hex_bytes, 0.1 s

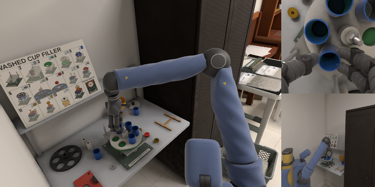R -190 697 780, -2 100 0, -20 -1 -98, 30, tips 0 -27 176, 15 25 177, -15 27 178. Base. Camera 838, -5 54 84, 100 10 0

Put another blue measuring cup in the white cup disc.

7FF8068037FD7FF7F2E6B8007BC819800831811800839812800800800
